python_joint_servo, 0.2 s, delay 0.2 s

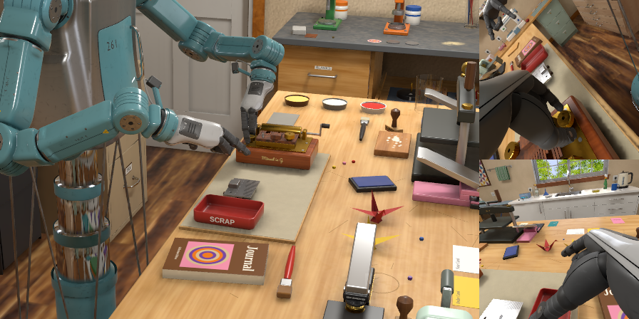R joints -2 33 11 120 64 -61 32, 438 -250 182, 15 74 -65, 99 -16 5, 72, tips 15 -12 123, 16 106 124, 6 44 75. L joints 36 37 -42 98 77 -76 -53, 410 144 73, 0 0 -100, 0 100 0, 19, tips 15 -23 124, 15 -71 125, 7 -43 71. Torso joints 425. Base. Camera 843 -1717 755, -22 90 -36, 97 25 2
right.servo_j([-0.039, 0.570, 0.196, 2.095, 1.117, -1.057, 0.563])
right.gripper.move(0.072)
right.move_thumb(0.015, -0.012, 0.123)
right.move_index(0.016, 0.106, 0.124)
right.move_middle(0.006, 0.044, 0.075)
left.servo_j([0.623, 0.638, -0.734, 1.709, 1.342, -1.324, -0.918])
left.gripper.move(0.019)
left.move_thumb(0.015, -0.023, 0.124)
left.move_index(0.015, -0.071, 0.125)
left.move_middle(0.007, -0.043, 0.071)
torso.move(0.425)
base.move(0.000, 0.000, 0.000)

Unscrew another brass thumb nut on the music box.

right.move_middle(0.006, 0.043, 0.075)
left.servo_j([0.645, 0.645, -0.725, 1.735, 1.355, -1.351, -0.888])
left.move_middle(0.007, -0.043, 0.074)
